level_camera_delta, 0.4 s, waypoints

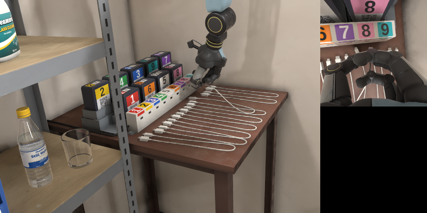R 129 430 1275, -22 91 36, 66 -13 74, 11, tips 0 -27 158, 30 -25 119, 0 8 155, -30 -25 119. Base. Camera 484, -3 37 93, 100 9 0

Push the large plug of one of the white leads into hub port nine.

R499490478502496503489t500503498i500500500m500495497 B500500500
